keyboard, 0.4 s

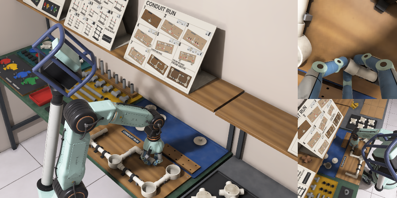R 23 1265 1258, 1 100 0, -66 1 75, 18, tips 0 -8 147, 17 12 146, -19 11 148. Base. Camera 1294, 0 58 81, 100 0 0

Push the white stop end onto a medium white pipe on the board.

> a6 w7 x14 thumb 0 -5 0 index 6 -4 5 middle -4 -1 1
